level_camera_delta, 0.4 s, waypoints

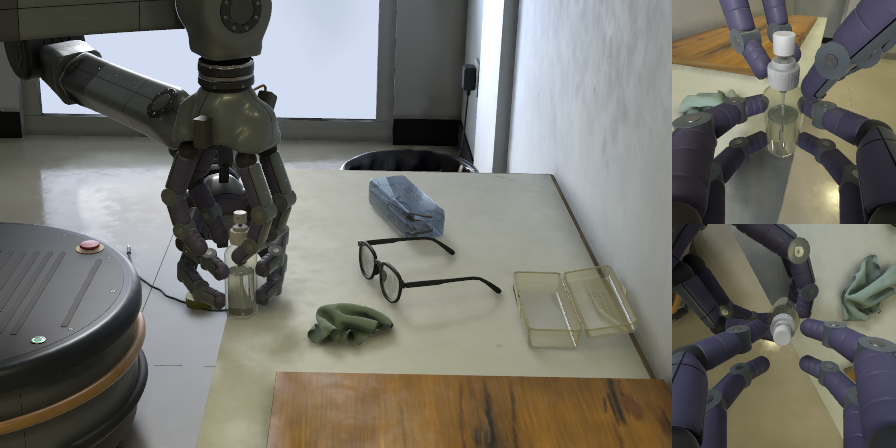R -113 481 1156, 0 100 0, 90 0 -44, 34, tips 22 -27 176, 22 26 176, -22 26 176, -22 -26 176. L -105 543 1180, 23 29 -93, -97 0 -24, 28, tips 22 22 176, 22 -25 176, -22 -26 176, -22 24 176. Camera 585, 1 37 93, 100 -1 0

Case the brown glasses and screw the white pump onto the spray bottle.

R517500499500410499501t500500500i500500500m500500500r500501500 L500500500501499500486t500486495i500520493m500519493r500481494
